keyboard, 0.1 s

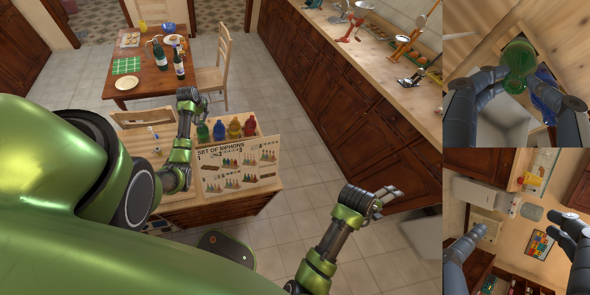R 605 634 164, 94 24 25, 12 -90 41, 80, tips 0 -49 146, 12 48 147, -12 48 147. L -110 724 614, -3 100 -6, 57 7 82, 19, tips 0 19 144, 12 -16 146, -12 -17 146. Base. Camera 934, 0 85 53, 100 0 0

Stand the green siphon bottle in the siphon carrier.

L> f3 s1 x14
